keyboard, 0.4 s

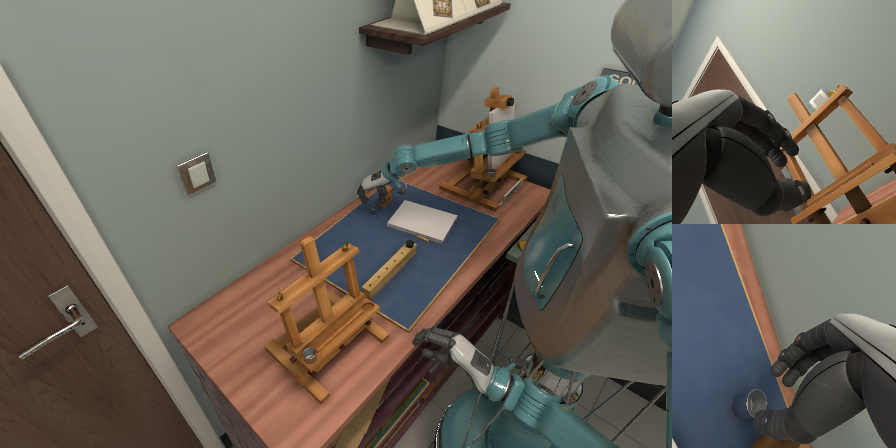R 85 825 1115, 6 97 24, -97 0 24, 36, tips 15 21 124, 24 72 125, 7 72 125. L 144 736 473, -77 44 46, 40 89 -19, 26, tips 15 -26 124, 24 -67 125, 6 -67 126. Base. Camera 1696, -4 64 77, 100 6 0

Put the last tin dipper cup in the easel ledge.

R> f5 w1 L> x1
